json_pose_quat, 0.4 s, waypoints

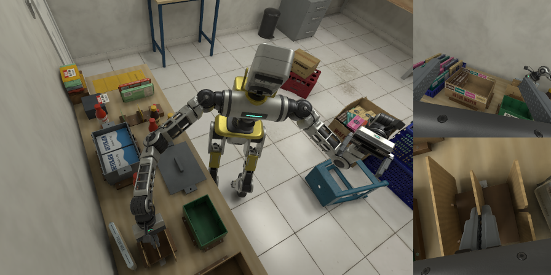R 627 -371 85, 43 25 -87, 51 -86 0, 2. L 422 266 496, 76 -65 -7, -65 -76 -5, 110. Base. Camera 800 -252 1067, -59 5 -81, -5 99 9
{"right": {"position": [0.627, -0.371, 0.085], "rotation": [0.069, -0.932, -0.257, -0.248], "gripper": 0.002}, "left": {"position": [0.422, 0.266, 0.496], "rotation": [0.218, 0.679, -0.271, 0.646], "gripper": 0.110}, "base": [0.000, 0.000, 0.000]}

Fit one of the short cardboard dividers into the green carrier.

{"right": {"position": [0.624, -0.361, 0.194], "rotation": [0.058, -0.941, -0.218, -0.252], "gripper": 0.000}}
